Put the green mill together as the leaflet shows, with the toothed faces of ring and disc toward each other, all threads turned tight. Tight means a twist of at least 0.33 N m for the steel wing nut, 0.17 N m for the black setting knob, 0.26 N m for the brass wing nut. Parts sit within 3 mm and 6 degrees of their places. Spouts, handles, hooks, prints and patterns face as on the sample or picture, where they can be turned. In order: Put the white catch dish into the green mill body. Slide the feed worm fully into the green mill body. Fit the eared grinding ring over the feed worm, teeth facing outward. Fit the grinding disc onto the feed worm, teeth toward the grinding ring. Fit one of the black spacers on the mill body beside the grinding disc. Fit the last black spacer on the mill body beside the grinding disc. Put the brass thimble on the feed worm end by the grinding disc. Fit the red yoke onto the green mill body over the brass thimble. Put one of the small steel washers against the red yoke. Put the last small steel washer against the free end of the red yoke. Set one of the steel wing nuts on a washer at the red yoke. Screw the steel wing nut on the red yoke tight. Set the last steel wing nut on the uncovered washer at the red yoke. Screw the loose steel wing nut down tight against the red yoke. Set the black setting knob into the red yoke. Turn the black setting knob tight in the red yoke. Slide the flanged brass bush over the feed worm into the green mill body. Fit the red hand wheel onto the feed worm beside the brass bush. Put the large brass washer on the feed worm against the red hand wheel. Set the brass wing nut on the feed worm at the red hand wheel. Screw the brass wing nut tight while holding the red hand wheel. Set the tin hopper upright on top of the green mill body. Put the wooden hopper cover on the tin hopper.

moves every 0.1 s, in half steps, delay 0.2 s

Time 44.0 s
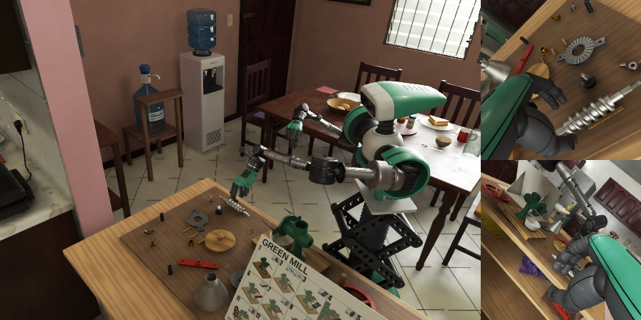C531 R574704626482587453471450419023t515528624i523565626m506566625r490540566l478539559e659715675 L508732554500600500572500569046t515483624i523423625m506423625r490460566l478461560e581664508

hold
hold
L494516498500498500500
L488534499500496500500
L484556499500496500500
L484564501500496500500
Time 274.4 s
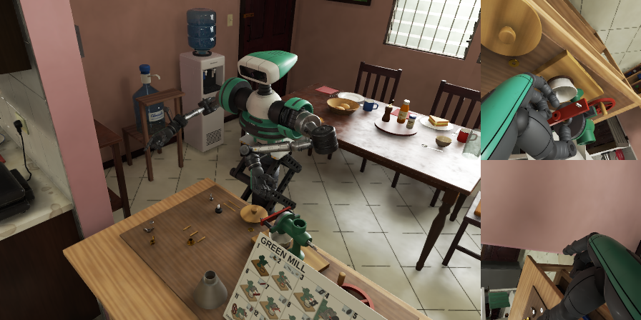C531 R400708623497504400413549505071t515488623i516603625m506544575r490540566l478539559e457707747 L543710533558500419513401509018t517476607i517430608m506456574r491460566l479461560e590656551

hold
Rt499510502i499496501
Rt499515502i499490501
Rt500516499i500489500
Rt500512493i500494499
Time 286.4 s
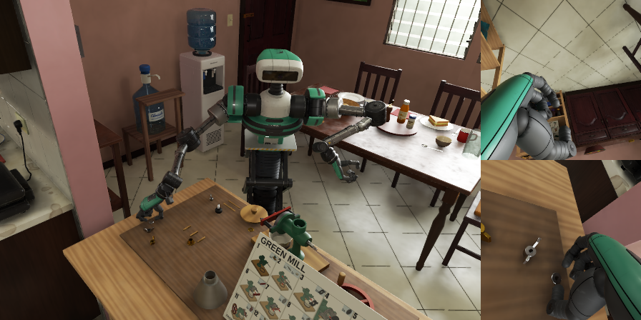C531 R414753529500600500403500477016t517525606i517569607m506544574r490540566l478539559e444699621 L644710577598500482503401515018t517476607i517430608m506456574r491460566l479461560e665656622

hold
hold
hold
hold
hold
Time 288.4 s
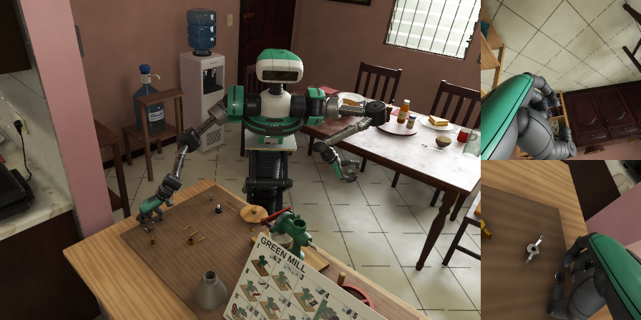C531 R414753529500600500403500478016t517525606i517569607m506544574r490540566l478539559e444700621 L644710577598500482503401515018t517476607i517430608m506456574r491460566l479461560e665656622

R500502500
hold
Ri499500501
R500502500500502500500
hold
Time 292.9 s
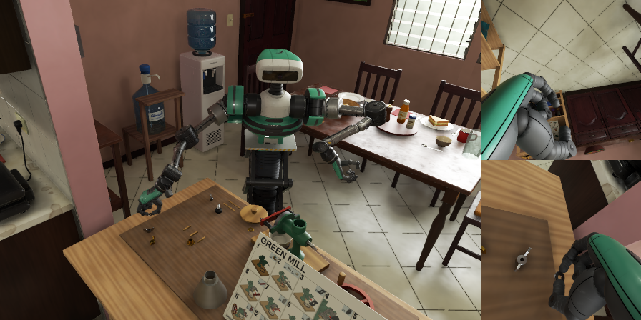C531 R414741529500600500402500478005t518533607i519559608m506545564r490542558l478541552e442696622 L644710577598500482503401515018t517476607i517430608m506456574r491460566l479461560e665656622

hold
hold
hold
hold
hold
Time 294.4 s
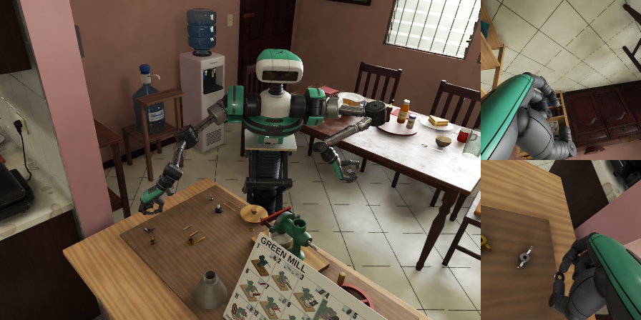C531 R419740529503600495402502478005t518533607i519559608m506545564r490542558l478541552e441697624 L644710577598500482503401515018t517476607i517430608m506456574r491460566l479461560e665656622

R602484501473498479500
R604482501471500479500e491514528
R606484499471500479500e495514524
R606486499471498479500e499518522
R606486499471498479500e505522518
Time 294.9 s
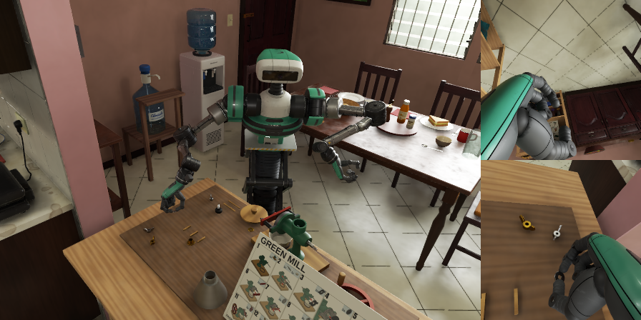C531 R445736529520594471404513475005t518533607i519559608m506545564r490542558l478541552e438701632 L644710577598500482503401515018t517476607i517430608m506456574r491460566l479461560e665656622

R606486501471498479500
R606486499471500477500
R604486499471500477500
R606488499471498479500
R606488499469498479500e524534503
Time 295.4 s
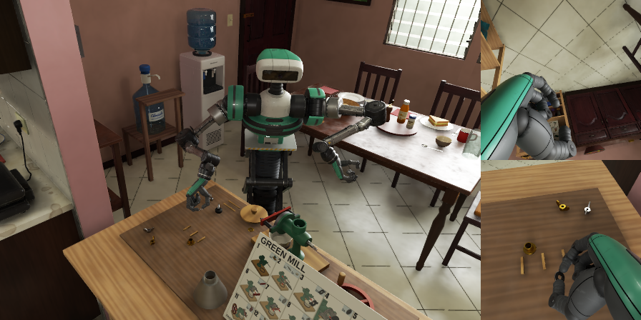C531 R473731528537577448408524470005t518533607i519559608m506545564r490542558l478541552e441708635 L644710577598500482503401515018t517476607i517430608m506456574r491460566l479461560e665656622

R606488499469498479500e530536501
R604488499471500479500e538540500
R606488499471500479500e546542498
R606488499469498479500e550542498
R606488497469498479500e556542497
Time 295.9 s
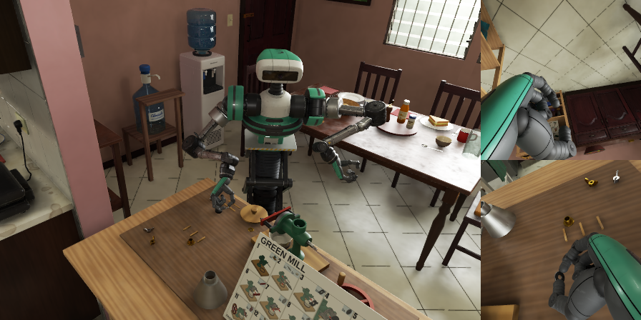C531 R504727527550551430414532461005t518533607i519559608m506545564r490542558l478541552e450718635 L644710577598500482503401515018t517476607i517430608m506456574r491460566l479461560e665656622

R606488497471500479500e562542497
R606488497471500479500e566538499
R606490497469498479500e574540503
R606490497469498479500e595548516
R604492499471500479500e613552529
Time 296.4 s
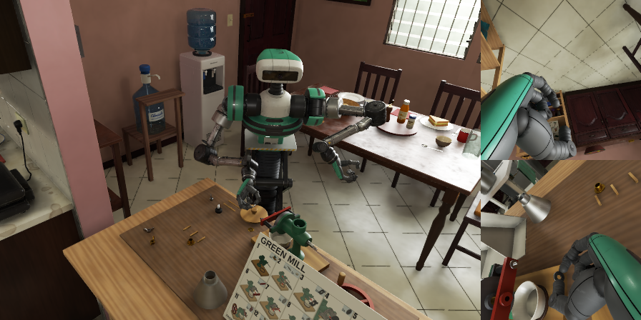C531 R532722526558520421420535451005t518532607i519559608m506545564r490542558l478541552e467729635 L644710577598500482503401515018t517476607i517430608m506456574r491460566l479461560e665656622

R588490498475500483500e599534525
R568492499481500487500e567516513
R536494500490500492500
R512500499
hold
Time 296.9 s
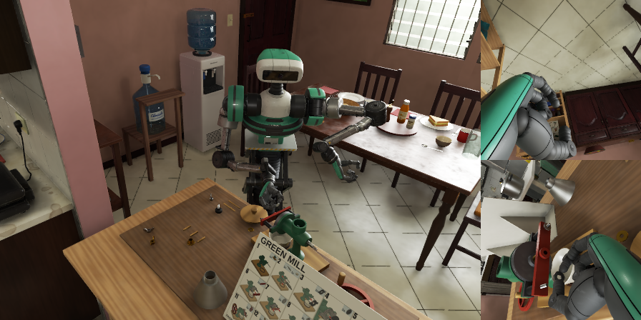C531 R550720526559501419425536445005t518532607i519559608m506545564r490542558l478541552e487736639 L644710577598500482503401515018t517476607i517430608m506456574r491460566l479461560e665656622

hold
R504498496494502496500
R510496490488504493500
R513496485485506489500
R513496485488506491500
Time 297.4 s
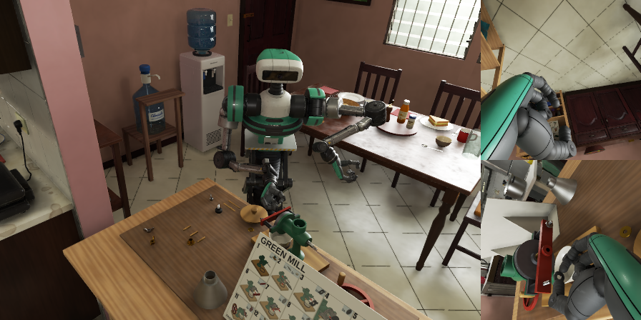C531 R551719525558496419425536444005t518532607i519559608m506545564r490542558l478541552e489736639 L644710577598500482503401515018t517476607i517430608m506456574r491460566l479461560e665656622

R510498492492504494500
hold
hold
hold
R502498498500498500500
R506500494
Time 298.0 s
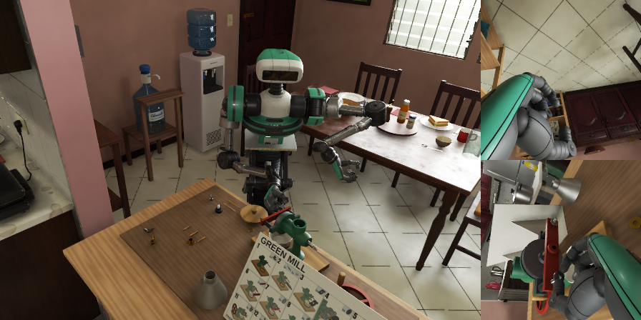C531 R553719523556488418425536444005t518532607i519559608m506545564r490542558l478541552e493737639 L644710577598500482503401515018t517476607i517430608m506456574r491460566l479461560e665656622

R506500492
R506500494500500498500
R502498496
hold
hold
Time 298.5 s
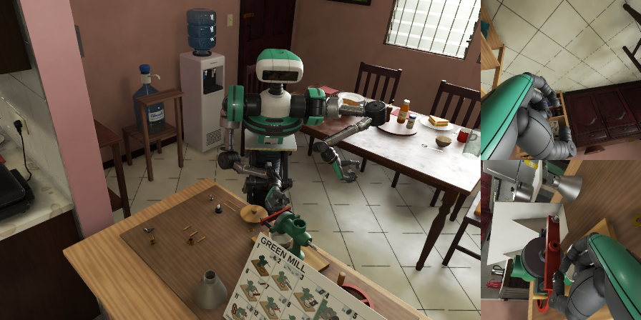C531 R554719521556488418426536444005t518532607i519559608m506545564r490542558l478541552e494736638 L644710577598500482503401515018t517476607i517430608m506456574r491460566l479461560e665656622

hold
hold
hold
hold
R504498494
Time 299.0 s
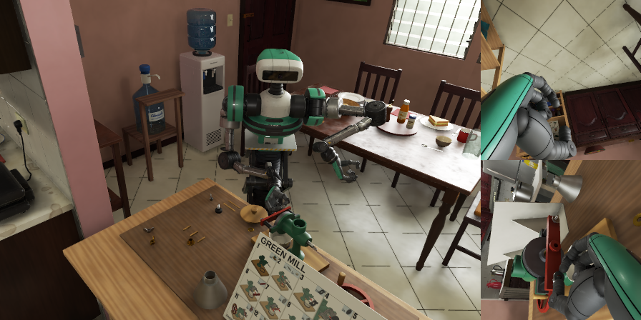C531 R554719521556488418426536444005t518532607i519559608m506545564r490542558l478541552e494736637 L644710577598500482503401515018t517476607i517430608m506456574r491460566l479461560e665656622

R510498490
R510498490
R508500492t500504498i500496499r500501499
hold
hold
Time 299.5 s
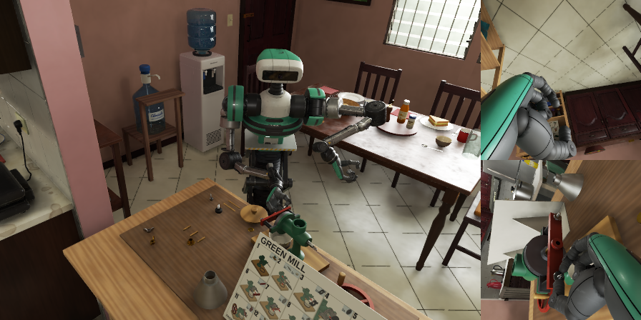C531 R556719519556487418426536444005t518533607i519559608m506545564r490542558l478541552e496736636 L644710577598500482503401515018t517476607i517430608m506456574r491460566l479461560e665656622

hold
Rt500502499i500498499
Rt500499500i500500499
Ri500501500
R500498500t500498500i500502500
Rt500496500i499505500m500500502r500499501l500500501
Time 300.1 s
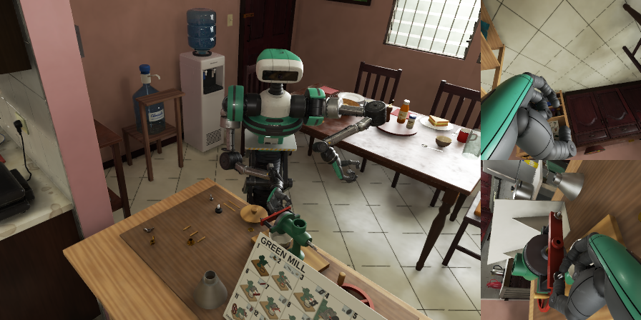C531 R556719519556488418426536444005t518532606i518559608m506545564r490543557l478541552e496735636 L644710577598500482503401515018t517476607i517430608m506456574r491460566l479461560e665656622

Rt499491501i499510499m500499505r500498503
Rt499493500m500500506r500497504l501497503
Rm500500506r500499506l501498504
Rm500500505r500500505l500499502
Rl500500502
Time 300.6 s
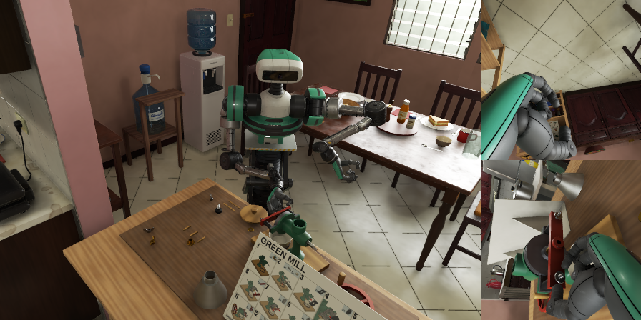C531 R556719519556488418426536444019t517524607i517570607m506544571r490540562l479539555e496735636 L644710577598500482503401515018t517476607i517430608m506456574r491460566l479461560e665656622

Rr500500502l500500502
Rm500500501
Rl500500502
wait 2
Lt500501501i500498502m500500501
Lt500506508i500491510m499500512
Lt502518516i501478516m499489532
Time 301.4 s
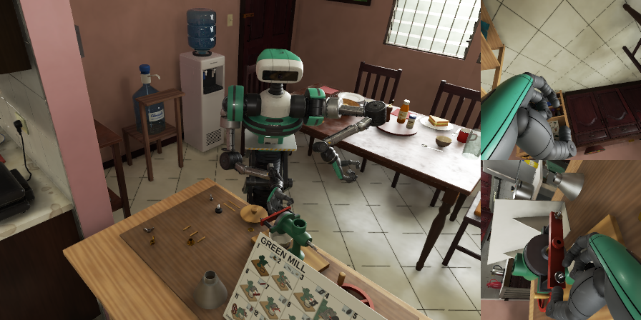C531 R556719519556488418426536444019t517523606i517570607m506544574r490540566l478539559e496735636 L644710577598500482503401515019t517477607i517430609m506456574r491460566l479461560e665656622

Lt499529515i505471513m499459546
Lt500528508i506479506m501445538
Lt498518501i504490501m501453518
Lt498508499i503495499m501473502
hold
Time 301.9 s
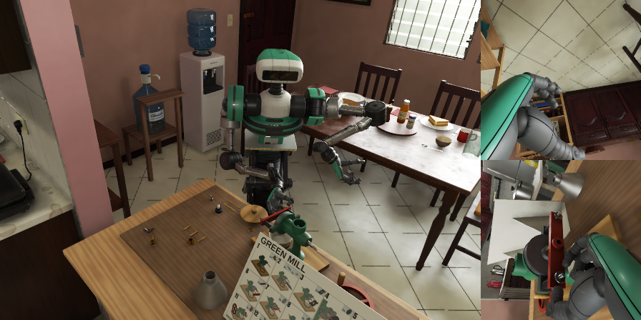C531 R556719519556488418426536444019t517523606i517570607m506544574r490540566l478539559e496735636 L644710577598500482503401515096t517511623i522397625m506401627r491460566l479461560e665656622

Lm500495499
R492500508
R481500525
R468500540
R456498546500502500500e456510538
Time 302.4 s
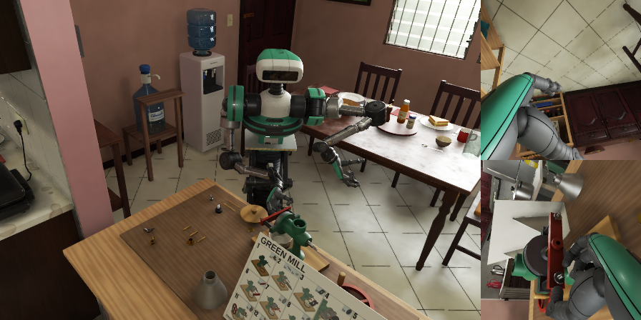C531 R554719522556488418426536444019t517523606i517570607m506544574r490540566l478539559e495736638 L644710577598500482503401515096t515512623i524395625m506394625r491460566l479461560e665656622

R444492535500506500500e455506530
R431488513500510500500e463502520
R416482494500516500500e470500509
R403478485500520500500e476498505
R397474481500522500500e490500508
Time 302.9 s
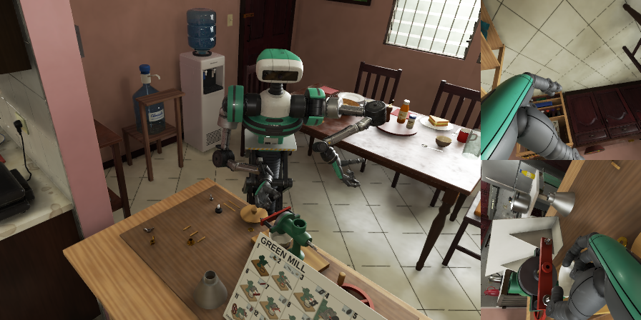C531 R535716526549488413421537451019t517523606i517570607m506544574r490540566l478539559e485738644 L644710577598500482503401515096t515512623i524395625m506394625r491460566l479461560e665656622

R395476479500522500500e500502510
R395478479500524500500e494500502
R395478479500524500500e484496493
R407478482498520500500e490496492
R427482485500516500500e500498496
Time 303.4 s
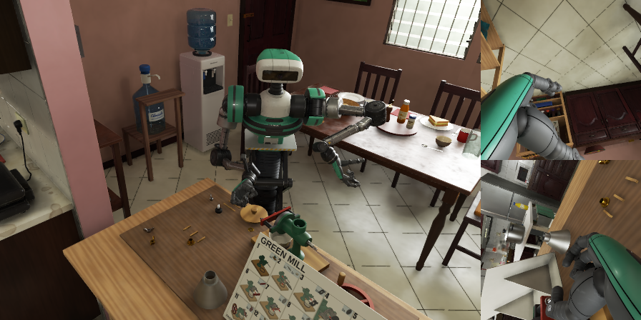C531 R507710520531488406413537467019t517523606i517570607m506544574r490540566l478539559e481737645 L644710577598500482503401515096t515512623i524395625m506394625r491460566l479461560e665656622

R454490492500510500500e504500496
R480494497
R496500500500502500500
hold
hold
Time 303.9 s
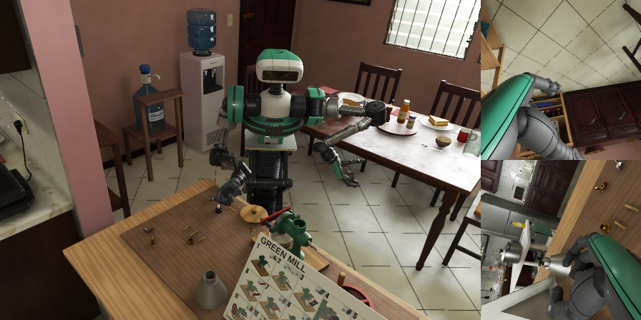C531 R499708519525488404411536472019t517523606i517570607m506544574r490540566l478539559e481737644 L644710577598500482503401515096t515512623i524395625m506394625r491460566l479461560e665656622

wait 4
Lt500493502i500502501m500502500
Lt500488502i500508501m500507500
Lt499484501i500512501m500512500
Li500511500m500512500
Lt500491499i500509499m500512500
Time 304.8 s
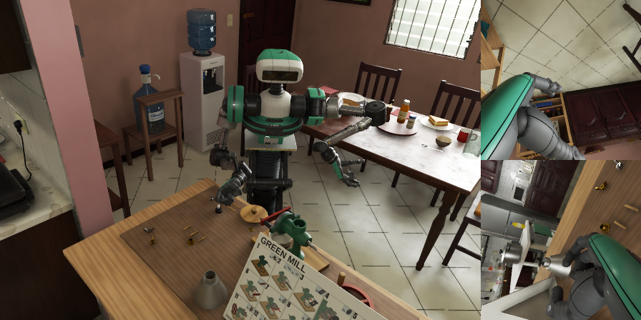C531 R499708519525488404411536472019t517523606i517570607m506544574r490540566l478539559e481737644 L644710577598500482503401515088t516504625i523401626m506399625r491460566l479461560e665656622

Lt500490500i500510500m500512500
Lt500486500i500511500m500512500
Lt500487500i500512500m500512500
Lt500490500i500511500m500512500
Lt500501500i500501500m500501500
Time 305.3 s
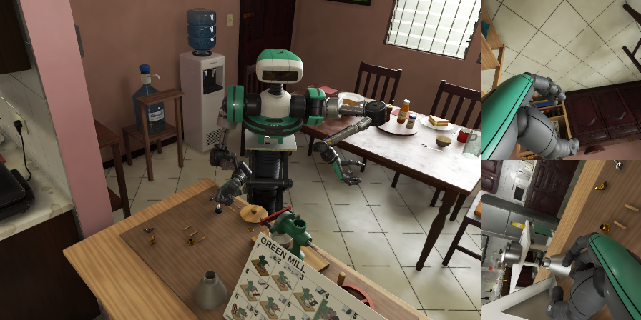C531 R499708519525488404411536472019t517523606i517570607m506544574r490540566l478539559e481737644 L644710577598500482503401515047t515483624i523421626m506420625r491460566l479461560e665656622

Lt500496499i500503499m500502499r500499499l500499498
Lt500499500i500505500m500504500r499500500l500500499
Lt500496500i500505500m500505500
Li500503500m500504500r500500501l500500501
Lt500497500m500501500
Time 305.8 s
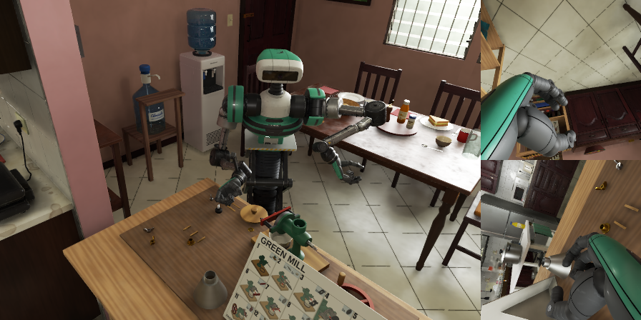C531 R499708519525488404411536472019t517523606i517570607m506544574r490540566l478539559e481737644 L644710577598500482503401515035t515478624i523428625m506427625r490460565l479461559e665656622

Lt500500501
Lt500498500i500501500m500501500
Lt500500499
Lt500500499
Lt500501500
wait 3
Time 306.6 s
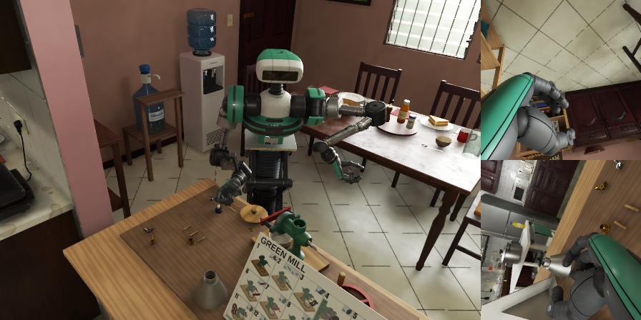C531 R499708519525488404411536472019t517523606i517570607m506544574r490540566l478539559e481737644 L644710577598500482503401515031t515476624i523431625m506430625r490460566l478461560e665656622

hold
L498500500
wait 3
B499498498
B494491492
B487481481
B481472472
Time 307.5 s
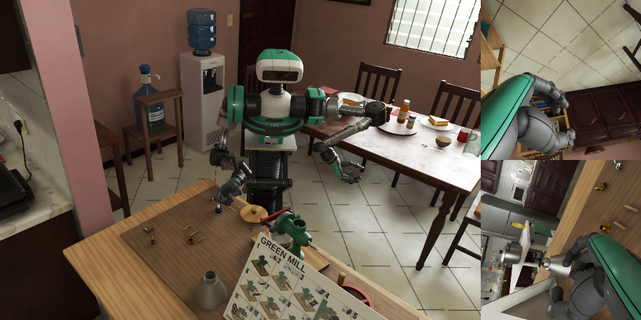C531 R497709520524488404411536473019t517523606i517570607m506544574r490540566l478539559e480737646 L643711576598500481503401515031t515476624i523431625m506430625r490460566l478461560e663656622

B477466466
B477466467
B480471471
B487480480
B494490490
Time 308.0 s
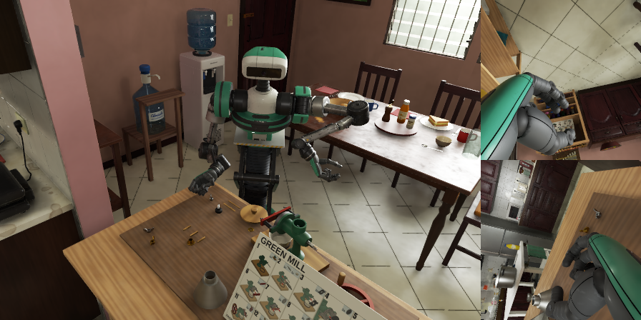C531 R464708538513488402409537483019t517523606i517570607m506544574r490540566l478539559e461737665 L614710579596500471504401515031t515476624i523431625m506430625r490460566l478461560e641656621

B496493492
B493485485
B487473474
B482465468
B480462466
